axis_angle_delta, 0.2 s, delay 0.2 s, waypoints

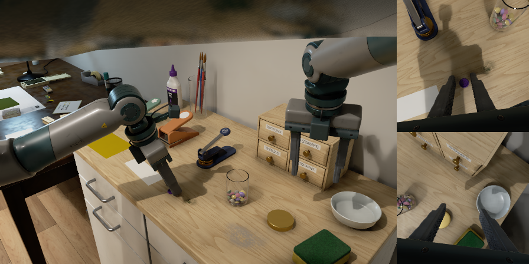R 748 -64 958, 17 4 -98, 41 -91 3, 73. L 574 219 859, 32 -8 -94, -27 -96 -1, 33. Camera 190 -324 1371, 58 66 -48, 74 -67 -3

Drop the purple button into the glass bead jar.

right position: -0.1 -0.1 0.0
left position: 0.0 0.0 -0.5; rotation: -0.75 -0.48 -0.45 0.2
